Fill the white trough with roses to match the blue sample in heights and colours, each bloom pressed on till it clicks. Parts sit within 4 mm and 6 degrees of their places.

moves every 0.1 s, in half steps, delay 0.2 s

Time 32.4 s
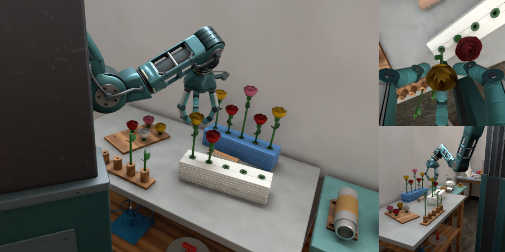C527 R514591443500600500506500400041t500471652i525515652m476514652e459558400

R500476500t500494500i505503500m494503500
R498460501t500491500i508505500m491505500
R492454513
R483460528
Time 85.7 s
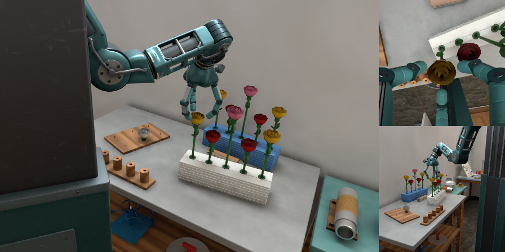C527 R514589443500600500530500405053t500466652i531518652m470517652e460545401

Rt500506500i495497500m505497500
Rt500505500m504497500
R500498500t500500499i500500499m505497500
R500486500t500505498i494497498m505497498
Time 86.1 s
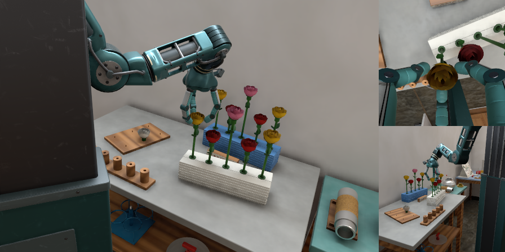C527 R514590443500600500530500405043t500471653i527515653m475515653e460545401

R500472500t500509497i489493496m510494496
R500458500t500512496i486492494m512493494
R499450498t500512496i485491494m513492494
R498454497t500508497i490494496m509495496
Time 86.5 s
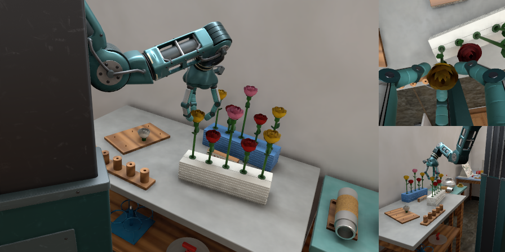C527 R514586443500600500530500405040t500472652i526515652m476514653e461545401

R495464496
R492478491
R489488488t500509497i489493496m510494496
R490496490t500510496i487492495m511494495
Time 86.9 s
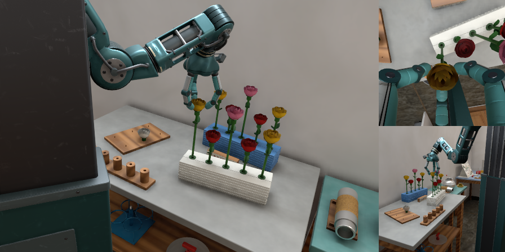C527 R513578443500600500530500405040t500472652i526515652m477513652e462544401

R494498495t500512496i486491494m513493494
R498500497i486491494
Ri486491494
Rt500511496i486491494m512493495
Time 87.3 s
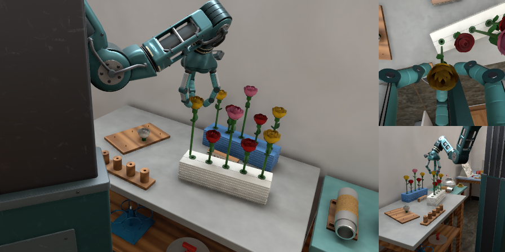C527 R511577441500600500530500405039t500473652i525515652m477513652e461545400

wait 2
R503502505502502499500
R508504512
R509508513502500499500
R508510512
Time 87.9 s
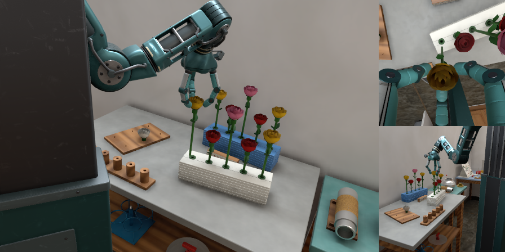C527 R512577441501600500529500404039t500473652i525515652m477513652e461545401

R505510507i486491494
R501510502502500499500i486490494
R499514498i486490494
R499518498i486490494
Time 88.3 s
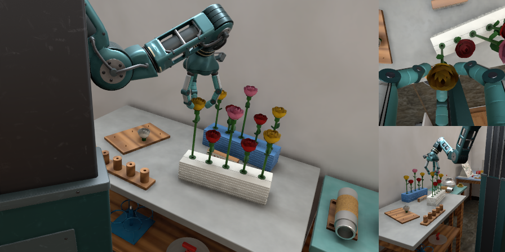C527 R513579443501600501530501404039t500473652i525515652m477513652e461544401

R500524500i486490494
R500532500i486490494
R500538500i486490494
R500540500i486490494
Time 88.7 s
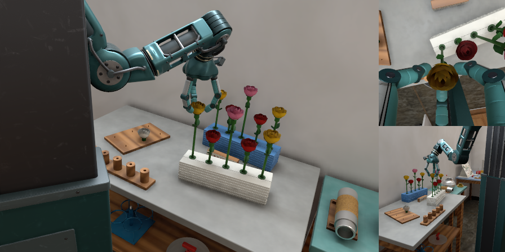C527 R513584443501600501529501404039t500473652i525515652m477513652e460545400

R500528500i486490494
R499516498i486490494
Ri487490494
Ri487490494
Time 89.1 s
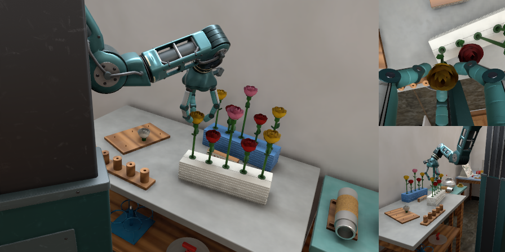C527 R513591443501600501529501404039t500473652i525515652m477513652e458546400

Ri487490494
Ri487490494
Rt500509497i490492496m509495496
Rt500503499i497497499m503498499
R498500501t500499500i501500500m499500500
Rt500499500i501501500
R500498500t500498500i501501500m499501500
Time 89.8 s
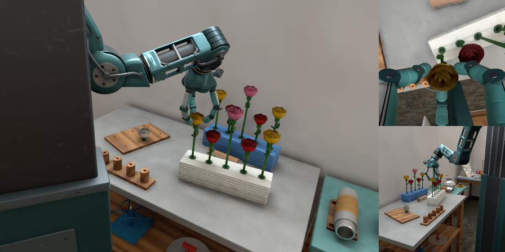C527 R513591443502600502529501404041t500472652i526515652m476514652e458546400

R500496500t500498500i502501500m498501500
R500492500t500494500i505503500m494503500
R500478500t500491500i508504500m491505500
R497462499i506503500
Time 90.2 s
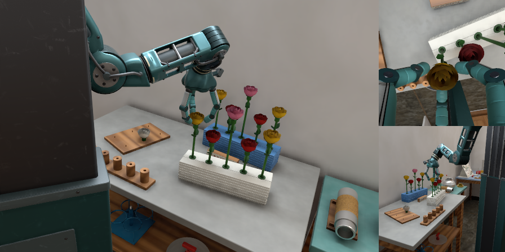C527 R513590443501600501529501404047t500469652i529517652m474515652e458546400

R489450498498498501500i503502500
R472450495
R444466490498496501500
R420488482498492501500
